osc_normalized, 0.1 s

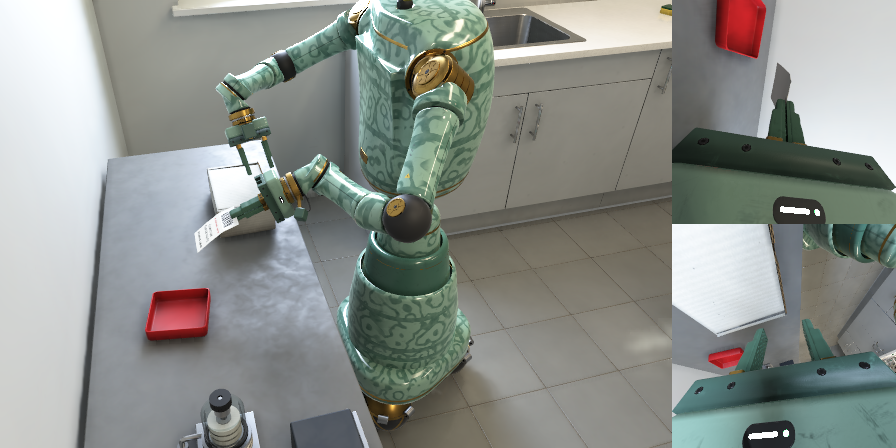R 424 -51 923, -19 51 -84, -98 -9 16, 50. L 516 204 956, 94 3 -34, 34 0 94, 0. Base. Camera 582 1303 1705, -21 -78 -58, -97 26 0

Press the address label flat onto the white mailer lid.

[0.000, 0.000, 0.000, 0.000, 0.000, 0.000, 0.09, 0.000, 0.000, 0.000, 0.000, 0.000, 0.000, 1.00, -0.013, -0.146, 0.000]
